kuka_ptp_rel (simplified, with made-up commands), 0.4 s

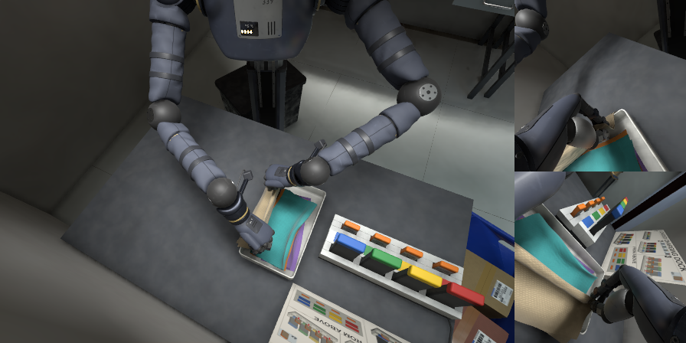R joints 47 11 -54 69 -133 54 150, 629 11 96, 24 -10 -97, 39 92 0, 0, tips 17 34 124, 25 49 125, 7 49 125, -10 43 56, -22 41 51. L joints 61 36 -88 92 101 -58 -69, 429 64 82, 0 0 -100, 40 92 0, 0, tips 15 -36 125, 23 -49 125, 8 -49 126, -10 -42 56, -22 -42 51. Torso joints 796. Base. Camera 820 69 891, -47 -8 -88, -6 100 -6

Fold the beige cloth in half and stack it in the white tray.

R: PTP_REL {A1 1.14, A2 -5.98, A3 -0.74, A4 -10.39, A5 -0.11, A6 -4.54, A7 -2.99}
L: PTP_REL {A1 -2.04, A2 0.99, A3 0.98, A4 -4.46, A5 1.81, A6 -0.88, A7 -6.43}
L: GRIP(0.1)
